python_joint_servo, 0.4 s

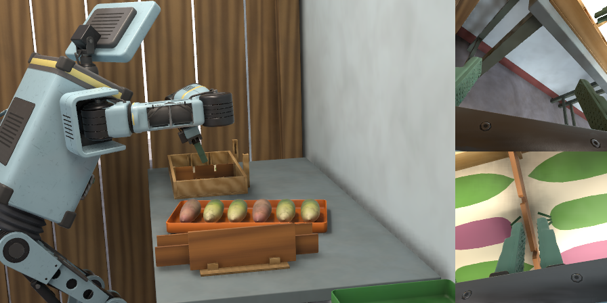R joints 125 32 -93 122 -107 96 112, 471 -124 80, 32 -14 -94, -39 -92 0, 16. L joints -39 0 34 143 -68 56 -59, 200 265 -6, 77 -58 -27, -36 -74 56, 110. Torso joints 340. Base. Camera -596 -2115 585, 49 84 -21, 86 -51 -5
right.servo_j([2.179, 0.556, -1.620, 2.125, -1.865, 1.669, 1.963])
right.gripper.move(0.016)
left.servo_j([-0.687, -0.004, 0.592, 2.496, -1.190, 0.970, -1.026])
left.gripper.move(0.110)
torso.move(0.340)
base.move(0.000, 0.000, 0.000)

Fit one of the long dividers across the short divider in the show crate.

right.servo_j([2.231, 0.888, -1.576, 2.298, -1.792, 1.644, 1.806])
right.gripper.move(0.022)
left.servo_j([-0.687, -0.004, 0.593, 2.495, -1.189, 0.970, -1.026])
